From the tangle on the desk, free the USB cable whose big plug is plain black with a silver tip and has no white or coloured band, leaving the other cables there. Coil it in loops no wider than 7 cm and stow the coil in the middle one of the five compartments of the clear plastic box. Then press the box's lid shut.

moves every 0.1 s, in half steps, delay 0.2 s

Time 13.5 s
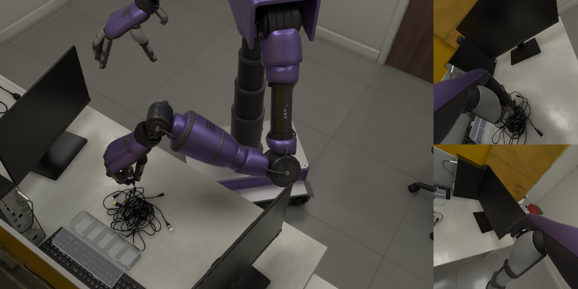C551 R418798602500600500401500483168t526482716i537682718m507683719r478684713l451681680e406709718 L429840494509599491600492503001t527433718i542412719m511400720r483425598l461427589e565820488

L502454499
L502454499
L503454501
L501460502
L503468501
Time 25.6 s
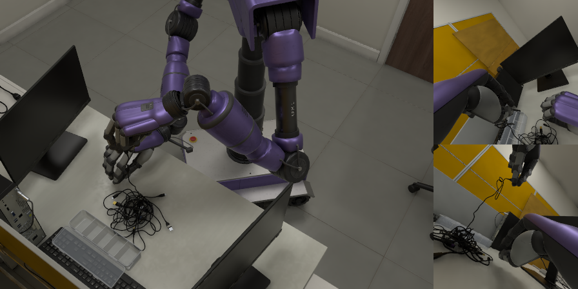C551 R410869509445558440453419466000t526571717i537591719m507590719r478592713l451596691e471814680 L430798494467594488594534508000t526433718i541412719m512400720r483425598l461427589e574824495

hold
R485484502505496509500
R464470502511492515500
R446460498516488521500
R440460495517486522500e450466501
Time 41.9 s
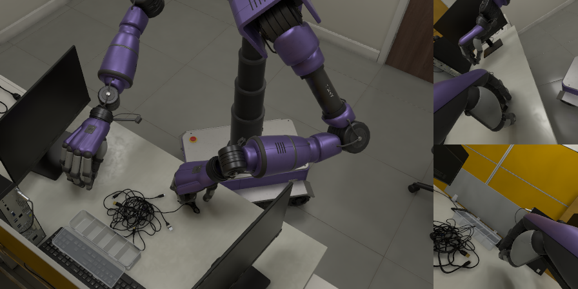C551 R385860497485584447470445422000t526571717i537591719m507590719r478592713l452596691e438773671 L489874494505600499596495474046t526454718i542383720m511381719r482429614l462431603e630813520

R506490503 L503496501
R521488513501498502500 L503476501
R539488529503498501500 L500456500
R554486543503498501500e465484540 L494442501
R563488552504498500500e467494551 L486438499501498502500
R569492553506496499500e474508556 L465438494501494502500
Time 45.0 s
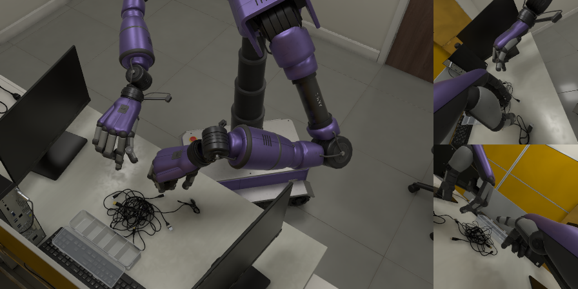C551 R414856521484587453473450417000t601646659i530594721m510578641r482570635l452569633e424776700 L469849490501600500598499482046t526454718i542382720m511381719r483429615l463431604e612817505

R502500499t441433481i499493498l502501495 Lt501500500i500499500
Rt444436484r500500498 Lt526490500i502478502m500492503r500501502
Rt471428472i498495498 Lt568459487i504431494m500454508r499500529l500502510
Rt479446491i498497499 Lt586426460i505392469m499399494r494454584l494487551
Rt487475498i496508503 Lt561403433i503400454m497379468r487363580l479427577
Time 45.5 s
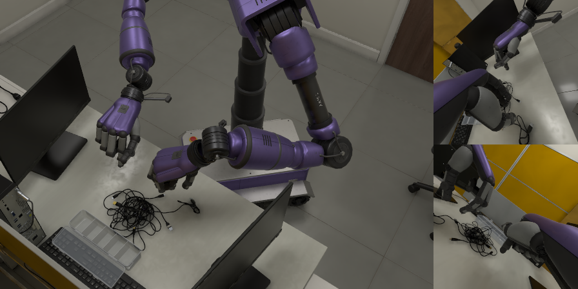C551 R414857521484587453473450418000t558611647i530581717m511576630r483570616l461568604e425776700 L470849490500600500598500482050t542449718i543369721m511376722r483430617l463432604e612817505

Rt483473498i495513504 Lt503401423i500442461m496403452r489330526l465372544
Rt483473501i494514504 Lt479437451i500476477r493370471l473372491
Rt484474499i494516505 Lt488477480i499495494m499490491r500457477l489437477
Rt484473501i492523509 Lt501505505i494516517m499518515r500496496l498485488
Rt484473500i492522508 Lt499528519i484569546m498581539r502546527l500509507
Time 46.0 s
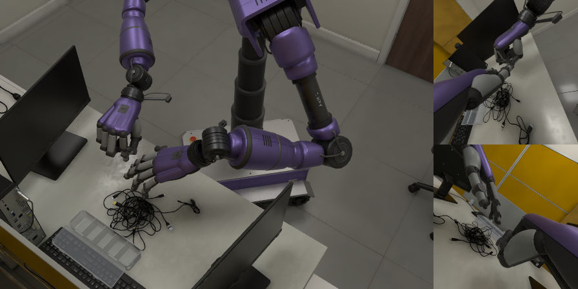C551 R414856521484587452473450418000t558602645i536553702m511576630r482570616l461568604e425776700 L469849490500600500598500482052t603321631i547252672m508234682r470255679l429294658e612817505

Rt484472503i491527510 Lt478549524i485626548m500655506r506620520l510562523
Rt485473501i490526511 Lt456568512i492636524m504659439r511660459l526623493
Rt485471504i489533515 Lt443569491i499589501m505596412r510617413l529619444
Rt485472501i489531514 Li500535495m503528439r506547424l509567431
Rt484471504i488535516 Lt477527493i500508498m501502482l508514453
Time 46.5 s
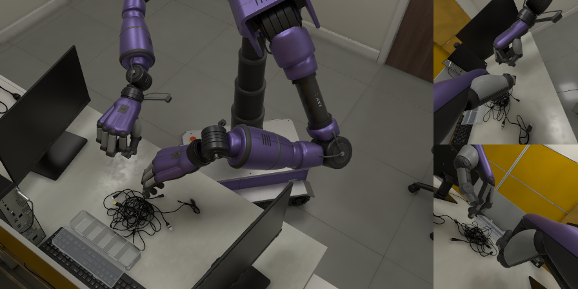C551 R414856521484587452473450418000t558603645i538546694m511576630r482570616l461568604e425776700 L470849490501600499598498482000t572383655i530392724m509414668r480412675l452396671e612817505

Rt485471501i489533516 L501500502501500502500t488508495i500506498m500501495r501501489l506501488
Rt492478505i488536519 Lt496502496i500506498r500499493l502500492
Rt489477515i486554525m500500507r500500501 Lt497502496i501506498
Rt488471544i484584529m499506536r500496522l501497510 Li500503499l500499496
Rt488441570i492589514m497545574r498517567l501501547
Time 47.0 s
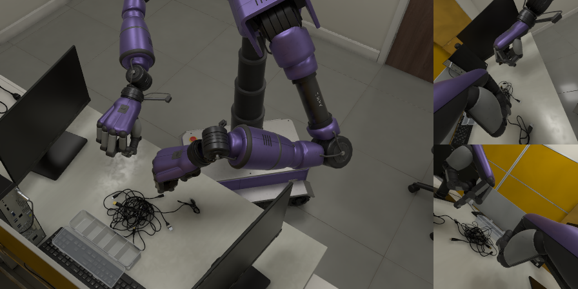C551 R414856521484587452473450418000t555593650i534568706m511576632r482570616l461568604e425776700 L469849490500600500598500482000t538422642i530414718m511424630r483430616l461433605e612817506

Rt483407553i499581498m494588577r496581592l495543581
Rt483415523i502551494m497586547r496610569l488595569
Rt487447497i506529493m500553513r498592525l488599529
Rt494481495i502509497m502517501r500534500l496567493
Rt498492497i500508498m502511499r500513498l501524491
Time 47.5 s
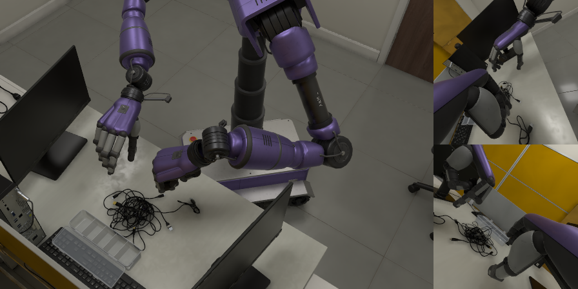C551 R414856521484586452473450418151t532493718i528677715m505663720r478659715l453634693e425776700 L469849490500600500598500482000t537423641i530416718m511424630r483430616l461433604e612817506

Rt499497501i500503499m501511499l502512494
Rt499499500i500502499m501510499l500507497
Rt500505502i500501499l500503499
Rt530521504i500522491m500506499r500501500
Rt581564494i501536482m500519498r499514496l499502499
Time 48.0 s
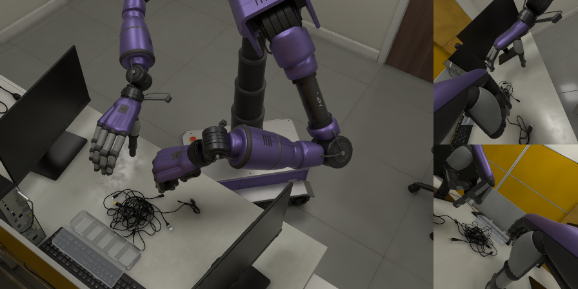C551 R414856521484586452473450418168t527480715i530686713m507682719r478684713l451680680e425776700 L469849490500600500598500482000t537423641i530416718m511424630r483430616l461433604e612817506

Rt601613464i503549468m500560481r496538484l493512493
Rt565646428i507538470m501574465r494547476l486523482
Rt492636422i511522481m501549474r494540475l484525478
Rt462585449i510515485m501519484r495531475l486524475
Rt474530484i506507493m500509490r498512490l492513487
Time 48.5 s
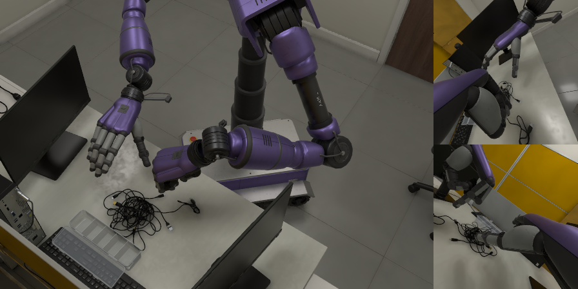C551 R414856521484586452473449418081t634644651i538744676m507759689r472733689l439698668e425777701 L469849490500600500598500482000t537423641i530416718m511424630r483430616l461433604e612817506

Rt494499504i498492509m500495504r499500499l496507492
Rt495475518i486436545m498433534r502453528l499495504
Rt479453521i484379552m500345515r506377524l509430529
Rt458433511i492354529m503336448r511339461l524371500
Rt444430492i499403504m505393417r510380416l527374444
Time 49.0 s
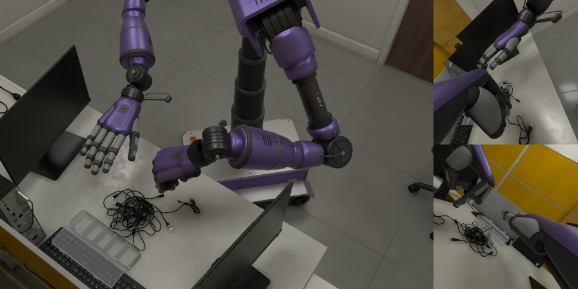C551 R414856521484587453473450418027t600662648i533712702m506719712r471717698l431705660e424776700 L469849490500600500598500482000t537423641i530416718m511424630r483430616l461433604e612817506

Rt460452486i503454493m503466441r506453420l508432424
Rt478475489i501489497m501495482l507487452
Rt493492496i500495498m500499496r501500488l506500489
R505500497t495493498m500499496l503501496e509512495 L499500498
R515502482498498501500m500499496r500500498e522526486 L481500495501504502500
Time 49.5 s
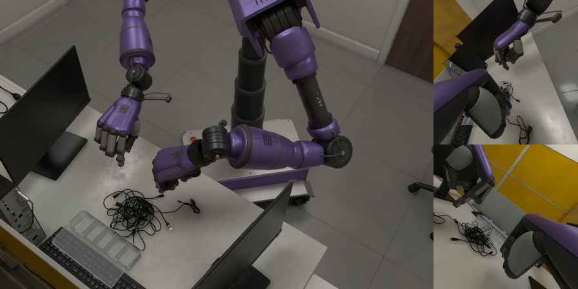C551 R414856521484587453473450418000t541583642i530587718m510577637r483570619l458567608e425776700 L469849490500600500598500482000t537423641i530416718m511424630r483430616l461433604e612817506

R526506465496494500500i499499500m500499496e534540472 L460502490502510503500
R537512447496492500500m500500497l500500499e548552459 L437506482504514507500
R542516440495492503500m500501497e559560451 L425508480505516509500
R548512434493492504500e565556443 L417506478503516510500
R546510435492492502500 L414504477502516512500
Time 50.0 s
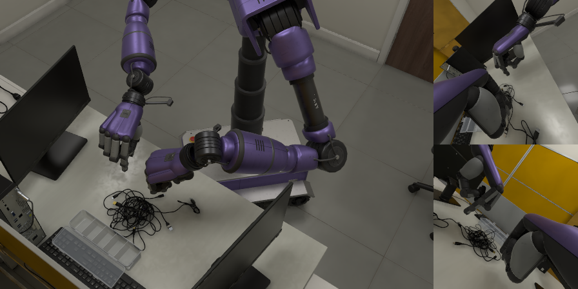C551 R421859510488586450478449417000t537577641i530585717m510576631r483570616l461568605e433785693 L456851487498600503596503473000t537423641i530416718m511424630r483430616l461433604e601818497

R542514444492492502500 L414504477503516514500e404506467
R532516455492494502500 L414506477503516514500e405506473
R523516471 L413506480503516514500e402506477
R513516486 L413504480502516515500e401504479
R507518496498500501500 L414504477502514515500e400500485
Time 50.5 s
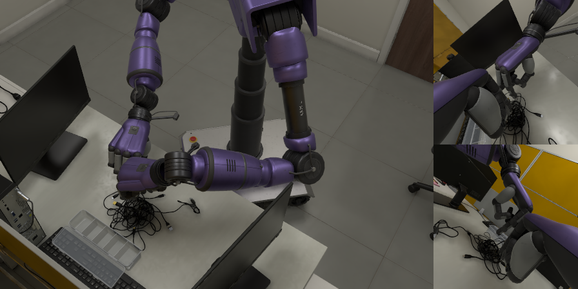C551 R431863496491583446485445418000t537577641i530584717m510577630r483570616l461568605e444791680 L432853482492599507590510457000t537423641i530416718m511424630r483430616l461433604e578817486

R505518497 L415506479502514515500e400498489
R505518497 L425512480502512515500e408500496
R503520501 L438522484501510513500e421504503
R501518502 L462532489e445508512
R501520502 L480540497499500507500
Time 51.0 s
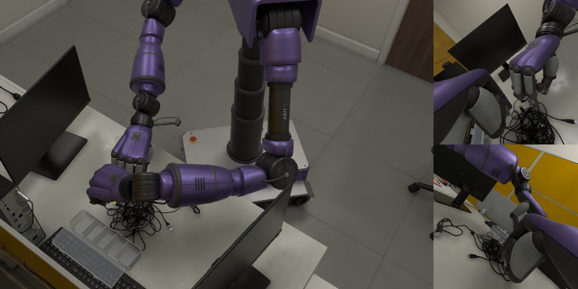C551 R431869495490583445485444418000t537577641i530584717m510576630r483570616l461568605e448795679 L411857477486598512581518444000t537423641i530416718m511424630r483430616l461433604e556815482

R504520503 L496546500
R504520503 L501548502
R503518501i500499500 L503544501497498504500
R503518501i500499501 L504534503
Ri500498500 L503518501
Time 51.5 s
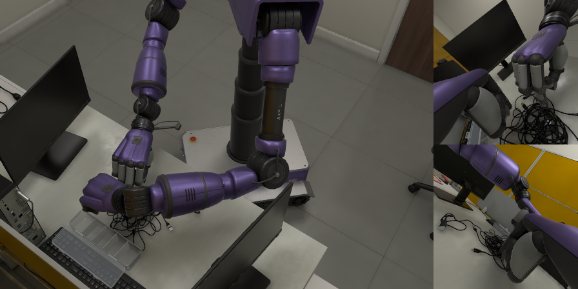C551 R431874495490583445485444418000t537577641i530584717m510576630r483570616l461568605e452798678 L407868476484598513580521444000t537423641i530416718m511424630r483430616l461433604e555818486

Ri500503501
Ri500499499
Ri500501500
Ri499504501
hold
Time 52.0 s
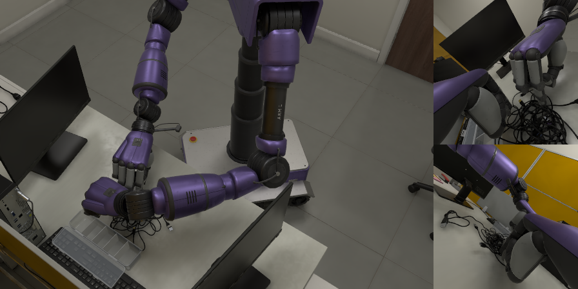C551 R431876495490583445485444418000t537577641i530584718m510577630r483570616l461568605e454799678 L407871476483598512580521444000t537423641i530416718m511424630r483430616l461433604e555819487

Ri499503501
R503500501i501491497
Ri502489496
Ri501496499
Ri501495498
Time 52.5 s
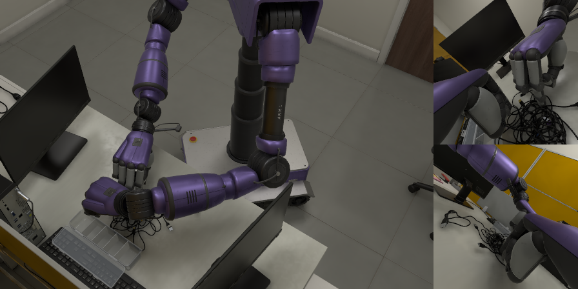C551 R431876495490583445485444418000t537577641i530584717m510577630r483570616l461568605e454799678 L407871476483598512580521444000t537423641i530416718m511424630r483430616l461433604e555819487

Ri502490496
Ri502489495
Ri502490496
Ri501494497
Ri501495498
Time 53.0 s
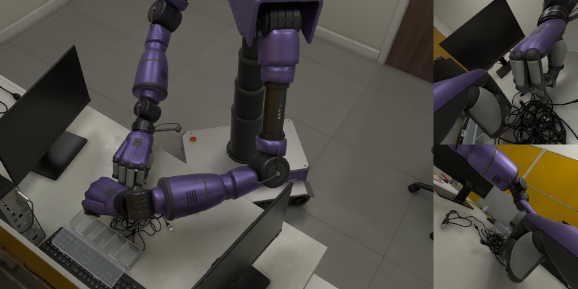C551 R431876495490583445485444418000t537577641i532572713m510577630r483570616l461568605e454799678 L407871476483598512580521444000t537423641i530416718m511424630r483430616l461433604e555819487

Ri500496498
hold
Ri500498499
hold
Ri500499500
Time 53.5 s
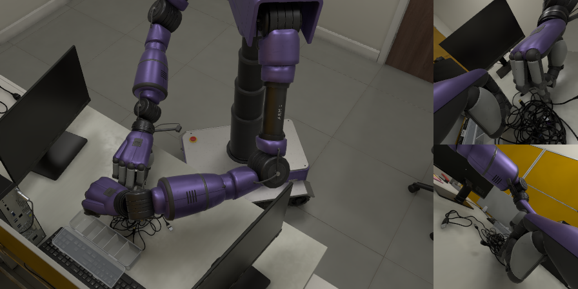C551 R431876495490583445485444418000t537577641i533570712m510577630r483570616l461568605e454799678 L407871476483598512580521444000t537423641i530416718m511424630r483430616l461433604e555819487

hold
Ri500499500
Ri500500499
Ri500500499
Ri499502500
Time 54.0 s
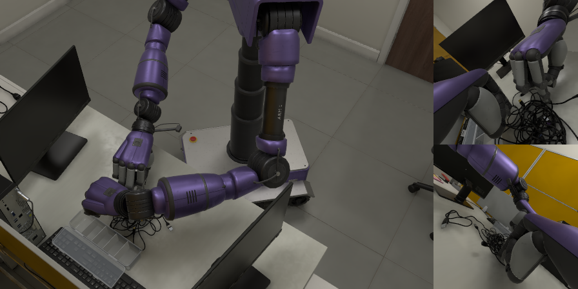C551 R431876495490583445485444418000t536577641i532571713m510577630r483570616l461568605e454799678 L407871476483598512580521444000t537423641i530416718m511424630r483430616l461433604e555819487

hold
hold
Ri500499500
hold
Ri500498500
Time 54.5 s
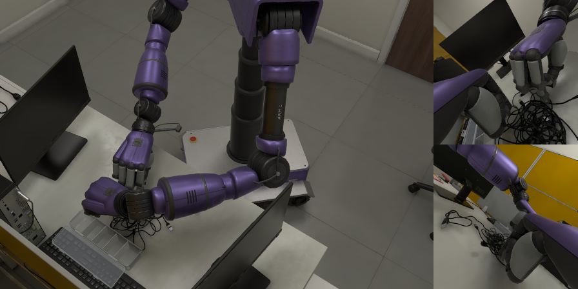C551 R431876495490583445485444418000t537577640i532572713m510577630r483570616l461568605e454799678 L407871476483598512580521444000t537423641i530416718m511424630r483430616l461433604e555819487

L501506502
L501514502
Ri500499499 L501520502
Ri500500499 L500520500
Ri499501500 L494518501500502500500
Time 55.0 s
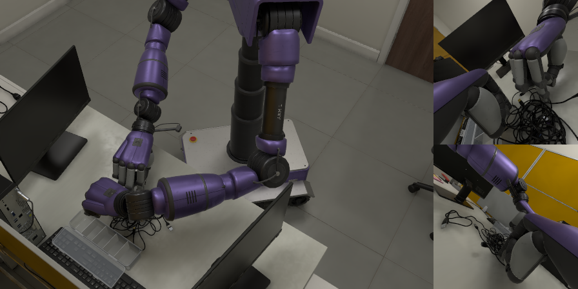C551 R431876495490583445485444418000t536577641i532572713m510577630r483570616l461568605e454799678 L407873476483598512580521444000t537423641i530416718m511424630r483430616l461433604e555819487

Ri499502501 L483512503497504499500
L473504501497506499500
L467498502496508497500
L466496505496508497500
L467496507496508497500
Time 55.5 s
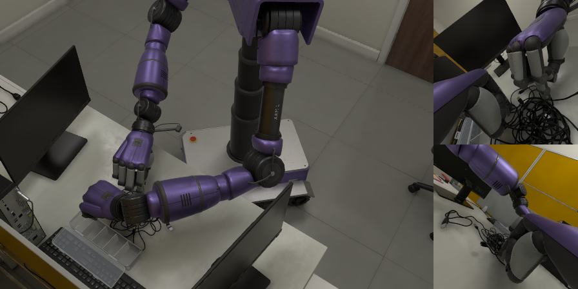C551 R431876495490583445485444418000t537577640i532573714m510577630r483570616l461568605e454799678 L402878477485598512577519439000t537423641i530416718m511424630r483430616l461433604e547818486

L468496509497508499500
L468496513497506499500
L469498518497506499500
L470496519496506500500i500499500
L470496517497506502500
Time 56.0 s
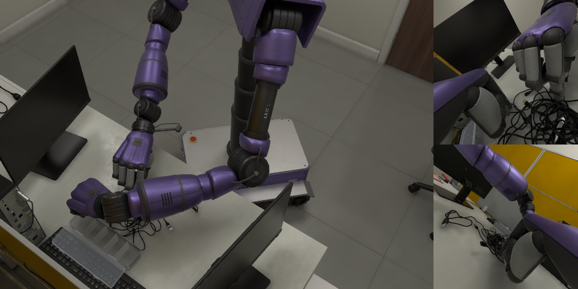C551 R431876495490583445485444418000t537577640i532574714m510577630r483570616l461568605e454799678 L394878479489599511573515434000t537423641i530417718m511424630r483430616l461433604e534814485

L475496516498506501500i500499500
L485496511i500502500
Li500503499
hold
L503498501i500499500
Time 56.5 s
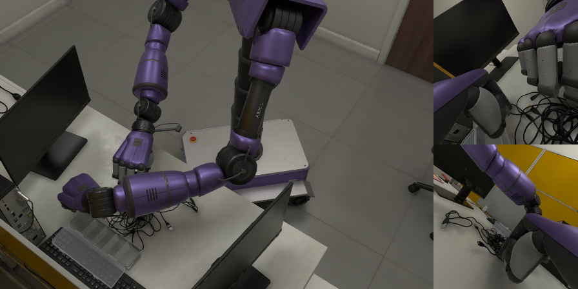C551 R431876495490583445485444418000t537577640i532574714m510577630r483570616l461568605e454799678 L387877483491599510570513430000t537423641i531420716m511424630r483430616l461433604e527813486

Li500501500
Li500503499
Li500502499
Li500502499
Li500499500
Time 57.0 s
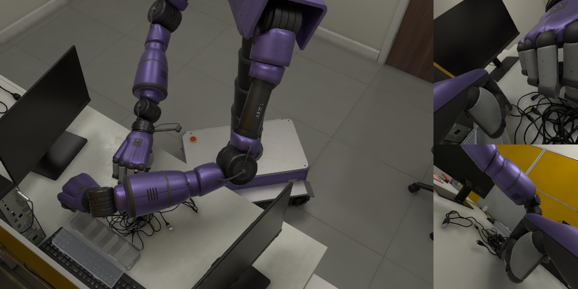C551 R431876495490583445485444418000t537577640i532574714m510577630r483570616l461568605e454799678 L387877483490599510570514430000t537423641i532424715m511424630r483430616l461433604e527813486

Li499497501
hold
Li500498501
hold
Li500501500
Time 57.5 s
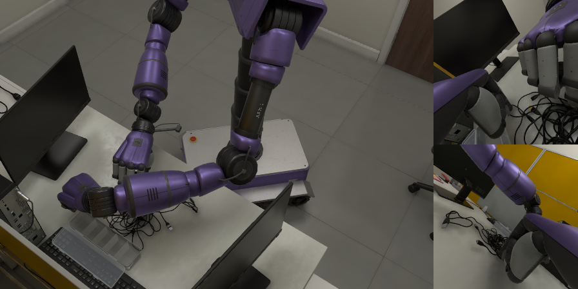C551 R431876495490583445485444418000t537577640i532574714m510577630r483570616l461568605e454799678 L387877483490599510570514430000t537423641i531423715m511424630r483430616l461433604e527813486

Li500502499
L497498506500502500500
L486498517497504499500i500503499
L480498525496506497500i500499500
L479498528496508497500i500499500
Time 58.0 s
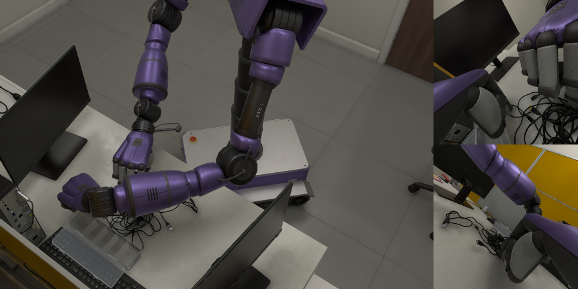C551 R431876495490583445485444418000t537577640i532574714m510577630r483570616l461568605e454799678 L386877484491599510569514429000t537423641i532426714m511424630r483430616l461433604e526813487

L478496526497506499500
L478496526497506499500
L479496528497506499500i500499501
L479498528497506499500
L482498529498506501500i500501500
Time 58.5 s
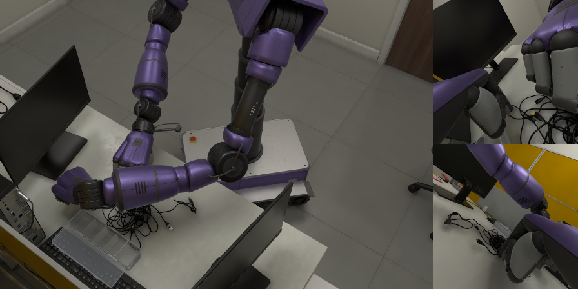C551 R431876495490583445485444418000t537577640i532574714m510577630r483570616l461568605e454799678 L380877490494599508565510424000t537423641i532427713m511424630r483430616l461433604e517811489

L482496529498508501500
L485496531497508499500i499500500
L488496532497506499500i499498500
L491498533497506499500i499498501
L492496530497508499500i499497501
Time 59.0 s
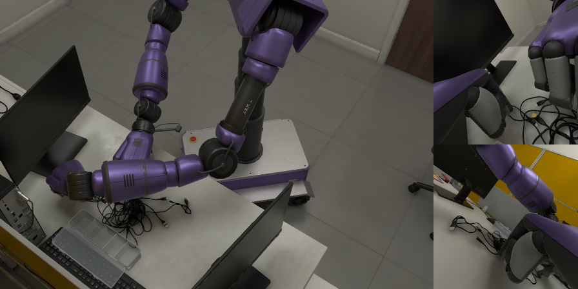C551 R431876495490583445485444418000t537577640i532574714m510577630r483570616l461568605e454799678 L375878499496600506559507419000t537423641i532428713m511424630r483430616l461433604e510809492

L494496522i499498501
Ri500501500 L500498512500502500500
hold
hold
Ri499500500
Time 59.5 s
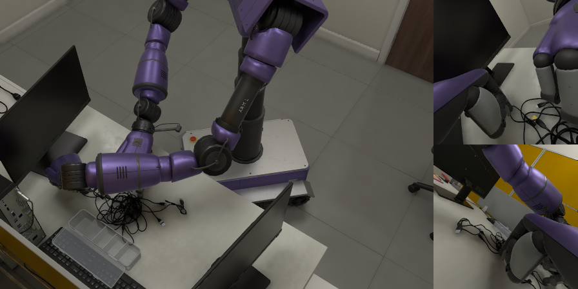C551 R431876495490583445485444418000t537577640i532574714m510577630r483570616l461568605e454799678 L374878504498600504555505417000t537423641i532426714m511424630r483430616l461433604e507809493

Ri500499500
Ri500498499
Ri500498499
Ri500498499
hold
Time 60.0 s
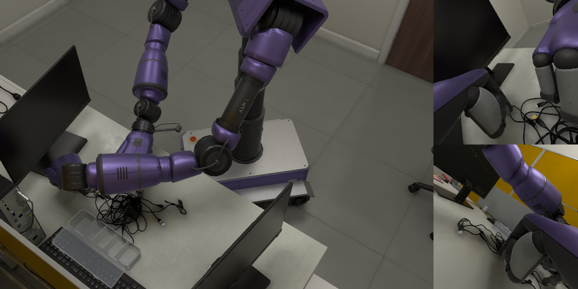C551 R431876495490583445485444418000t537577640i532573713m510577630r483570616l461568605e454799678 L374877503497600504555505417000t537423641i532426714m511424630r483430616l461433604e507809493

hold
Ri500499500
hold
L503494501
R503502501 L503482501
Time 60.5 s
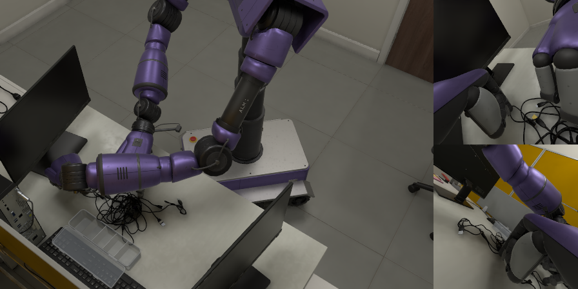C551 R431876495490583445485444418000t537577640i532572713m510577630r483570616l461568605e454799678 L374877503497600504555505417000t537423641i532426714m511424630r483430616l461433604e507809493

R503504501i500501500 L507476501i499500500
R503506501 L516480500i499500500
R504504503 L528492501i500501500
Ri499501501 L531500501i499493503
L526504501i498491504
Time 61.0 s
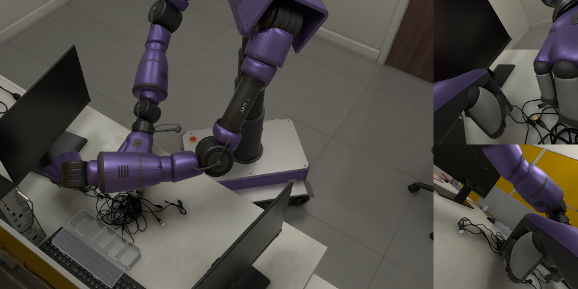C551 R431877495490583445485444418000t537577640i532573713m510577630r483570616l461568605e455799677 L376874503497600504556505417000t537423641i532426714m511424630r483430616l461433604e510810491

R503500501 L515510503
L505514502i499496501
Ri500498499 L503516501
Ri500499499 L499512503
L491502509
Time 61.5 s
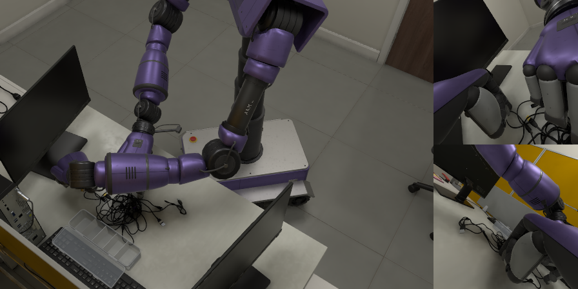C551 R431878495490583445485444418000t536577641i532575715m510577630r483570616l461568605e455800677 L380877504497600505555505417000t536423641i531419717m511424630r483430616l461433604e513811491

Ri500499500 L484498516
L478496519
L478498519
Ri500501500 L480498518
L480496518
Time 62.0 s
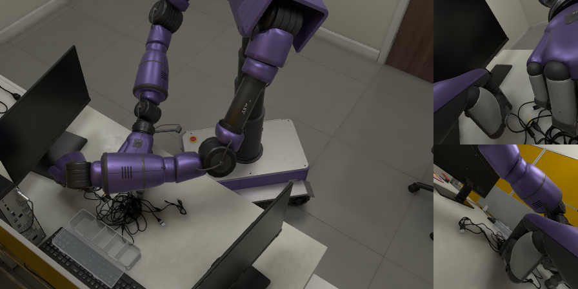C551 R431878495490583445485444418000t536576641i531577716m510577630r483570616l461568605e455800677 L375878507498600505555505417000t536423641i531419717m511424630r483430616l461433604e509810494

L480496518
Ri500500499 L485498515
L493498508
Ri499501500
R503498501i499502500
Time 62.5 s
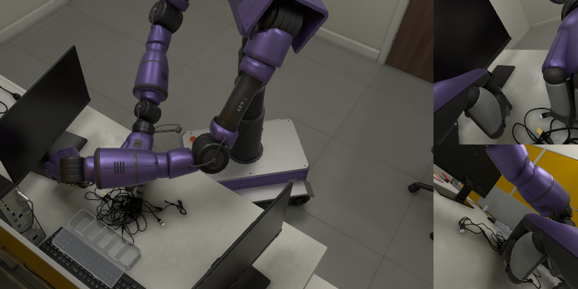C551 R431878495490583445485444418000t536575641i531578716m510577630r483570616l461568605e455800677 L370878511498600504555505417000t536423641i531419717m511424630r483430616l461433604e504809496

Ri499503501
R504492503498502501500 L503494498
R508474509498506501500i499504501 L504484491
R510456517498510501500i499504501 L505474484
R498450524497516502500i499503501 L505468481
